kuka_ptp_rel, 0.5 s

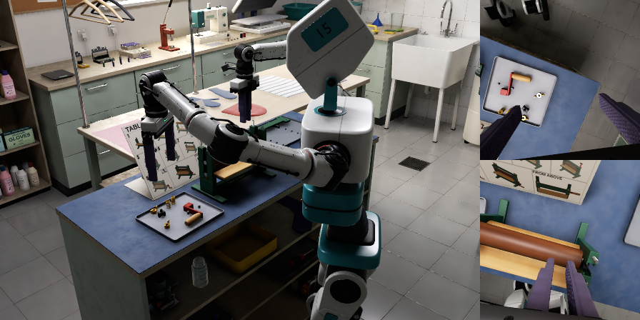R joints 143 49 -123 103 -56 93 68, 412 -264 256, 0 1 -100, -38 -92 -1, 20. L joints 118 33 -96 64 108 -108 33, 537 258 290, 0 0 -100, 0 100 0, 128. Torso joints 396. Base. Camera -20 1415 922, 24 -87 -44, -97 -25 -2

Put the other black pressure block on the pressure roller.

R: PTP_REL {A1 -0.05, A2 -0.06, A3 0.03, A4 -0.04, A5 0.01, A6 -0.03, A7 0.01}
R: GRIP(19.2)
L: PTP_REL {A1 -0.01, A2 0.04, A3 0.01, A4 -0.02, A5 -0.05, A6 -0.02, A7 -0.06}
SET_base({forward 0.0, left 0.0, turn_left 15.97})
